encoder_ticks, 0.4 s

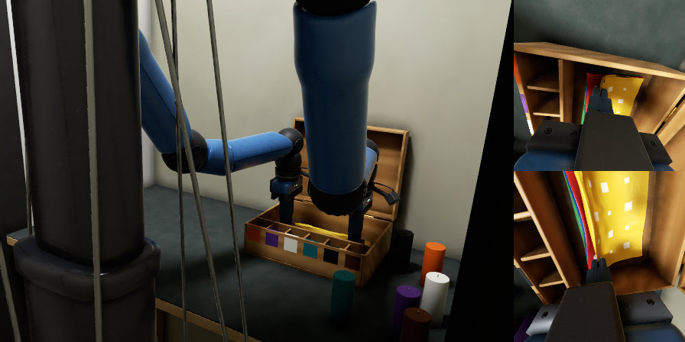R joints -9 22 74 0 -92 -81, 577 -137 73, 6 0 -100, 100 0 6, 2. L joints -18 25 68 -1 -90 108, 577 59 73, 6 0 -100, 100 0 6, 2. Torso joints 760. Base. Camera -446 -421 527, 84 47 -27, 50 -86 4
1944,2298,2887,2043,996,1127,2,1842,2337,2826,2033,1018,3275,2,760,0,0,2048

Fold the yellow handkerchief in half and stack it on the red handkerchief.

1943,2295,2863,2049,984,1129,1,1843,2332,2805,2049,1008,3275,1,760,0,0,2048
